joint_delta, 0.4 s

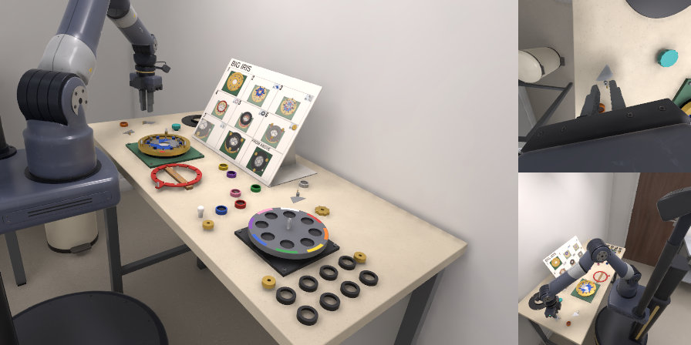R joints -46 49 72 0 59 21, 426 378 57, 0 -1 -100, 42 -91 1, 20. Torso joints 488. Base. Camera -102 -898 468, 59 68 -43, 78 -61 9

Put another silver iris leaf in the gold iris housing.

R500504501500495500500 B500500500
